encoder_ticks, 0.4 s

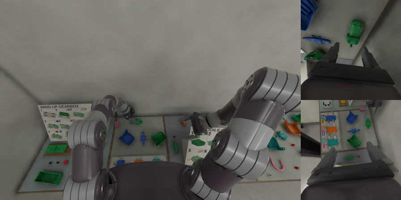R joints 35 18 17 130 54 51 4, 317 -195 290, 13 67 -73, 99 -1 17, 94. L joints 1 55 46 40 37 45 -119, 535 102 75, 0 -42 -91, 100 0 0, 69. Torso joints 802. Base. Head -2 49. Camera 21 -4 895, 65 -2 -76, -4 -100 0
2441,2258,2237,3524,2664,2624,2091,94,2059,2676,2576,2506,2466,2555,694,69,802,0,0,2048,2023,2608

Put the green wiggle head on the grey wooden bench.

2441,2258,2237,3524,2664,2624,2091,94,2045,2763,2538,2456,2467,2554,702,69,802,0,0,2048,2023,2608
